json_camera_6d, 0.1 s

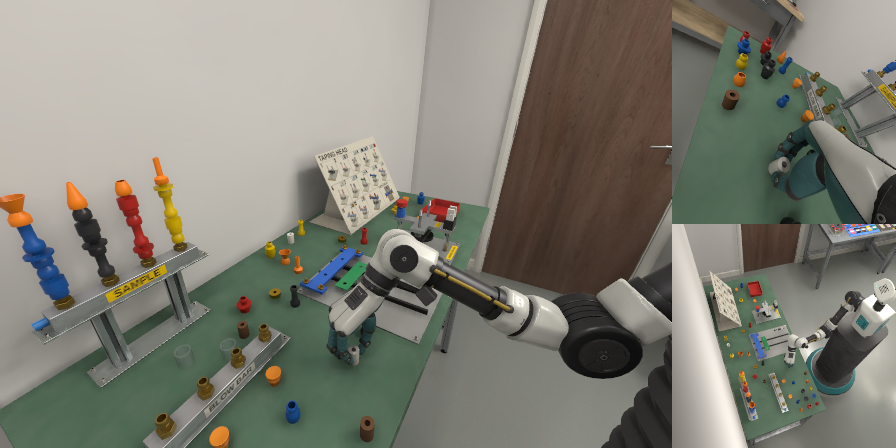R 34 251 590, 2 90 44, -89 22 -41, 15, tips 15 30 124, 24 60 125, 7 61 125, -10 40 65, -21 39 59. Base. Camera 510, -1 -90 -44
{"arm": {"position": [0.034, 0.251, 0.590], "rotation": [0.464, 0.382, -0.799, -0.885, 0.225, -0.407], "gripper": 0.015, "thumb": [0.015, 0.030, 0.124], "index": [0.024, 0.060, 0.125], "middle": [0.007, 0.061, 0.125], "ring": [-0.010, 0.040, 0.065], "little": [-0.021, 0.039, 0.059]}, "base": [0.000, 0.000, 0.000]}

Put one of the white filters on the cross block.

{"arm": {"position": [0.034, 0.236, 0.583], "rotation": [0.464, 0.383, -0.799, -0.885, 0.225, -0.407], "gripper": 0.000, "thumb": [0.016, 0.041, 0.121], "index": [0.023, 0.055, 0.124], "middle": [0.006, 0.056, 0.123], "ring": [-0.010, 0.040, 0.062], "little": [-0.021, 0.039, 0.056]}, "base": [0.000, 0.000, 0.000]}
